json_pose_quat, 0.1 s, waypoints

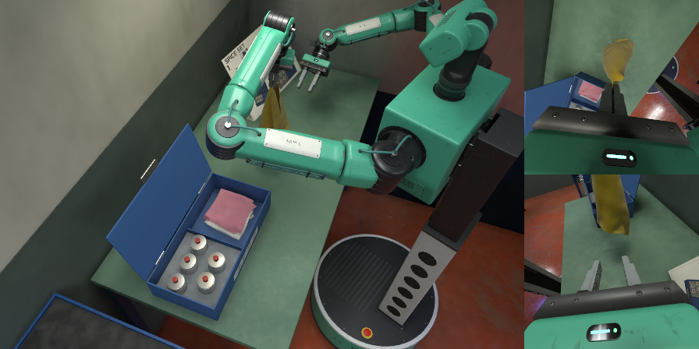R 578 -108 1083, -16 85 -50, 98 18 -1, 38. L 535 137 1277, 8 1 -100, -83 -56 -7, 2. Base. Camera -140 946 2135, 42 -46 -78, -75 -66 -1
{"right": {"position": [0.578, -0.108, 1.083], "rotation": [0.386, -0.555, -0.665, -0.317], "gripper": 0.038}, "left": {"position": [0.535, 0.137, 1.277], "rotation": [0.021, -0.883, 0.468, -0.034], "gripper": 0.002}, "base": [0.000, 0.000, 0.000]}

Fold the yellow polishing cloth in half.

{"right": {"position": [0.576, -0.105, 1.084], "rotation": [0.386, -0.557, -0.662, -0.320]}, "left": {"position": [0.536, 0.137, 1.279], "rotation": [0.024, -0.903, 0.427, -0.034], "gripper": 0.000}}
